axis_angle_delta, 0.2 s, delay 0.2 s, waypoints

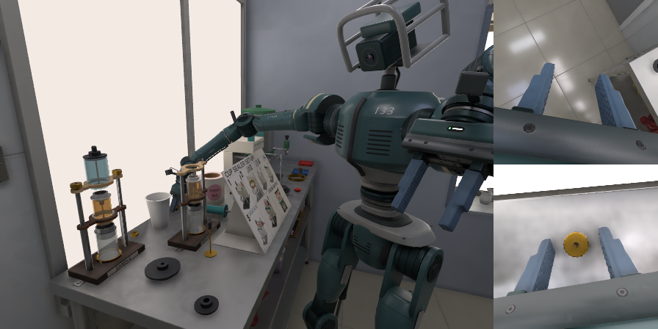R 492 -632 18, 26 -23 -94, -66 -75 0, 51. L 420 332 366, 58 1 -81, 1 -100 0, 48. Base. Camera 771 497 508, -48 -84 -26, -87 49 0

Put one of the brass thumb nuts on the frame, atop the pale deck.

right position: 0.0 0.0 0.0; gripper: 2.2
left position: 0.0 0.0 0.0; rotation: 0.08 0.06 -0.99 0.5; gripper: 4.9
